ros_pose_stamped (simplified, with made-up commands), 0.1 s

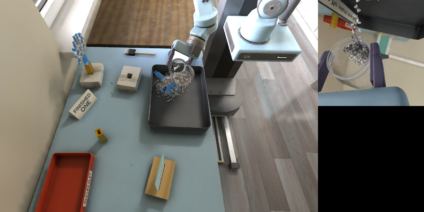R 404 -403 113, 70 -37 -61, 13 91 -40, 61. Base. Camera 865 -498 614, -51 0 -86, -2 100 1
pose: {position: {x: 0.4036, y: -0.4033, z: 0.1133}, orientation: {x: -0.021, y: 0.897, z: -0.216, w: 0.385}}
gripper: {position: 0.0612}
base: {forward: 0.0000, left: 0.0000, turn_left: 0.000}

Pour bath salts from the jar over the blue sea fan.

pose: {position: {x: 0.4161, y: -0.4084, z: 0.1132}, orientation: {x: -0.020, y: 0.895, z: -0.217, w: 0.390}}
gripper: {position: 0.0521}
